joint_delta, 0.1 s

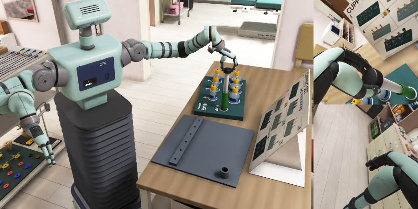R joints 13 87 10 127 100 -91 68, 428 -365 232, 0 0 -100, 100 0 0, 81, tips 13 -10 103, 18 89 104, 3 90 105. L joints 9 75 31 108 98 -131 95, 402 564 262, -2 0 -100, -67 -74 1, 31, tips 13 -16 105, 20 -60 105, 5 -59 106. Torso joints 240. Base. Camera 1306 -507 925, -69 48 -53, 59 81 -3

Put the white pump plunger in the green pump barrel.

R501500498500500500500500 L500496498501494503498485t502473491i498514497m500514495 B500500500
